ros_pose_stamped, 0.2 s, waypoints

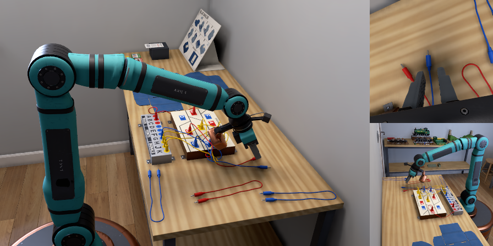R 697 -162 875, 42 -18 -89, -39 -92 0, 22. Camera 20 -981 1604, 37 78 -51, 90 -43 1
pose: {position: {x: 0.6974, y: -0.1621, z: 0.8751}, orientation: {x: 0.954, y: -0.192, z: 0.227, w: 0.047}}
gripper: {position: 0.0221}

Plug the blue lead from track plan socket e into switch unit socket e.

pose: {position: {x: 0.7225, y: -0.1651, z: 0.8171}, orientation: {x: 0.954, y: -0.221, z: 0.198, w: 0.047}}
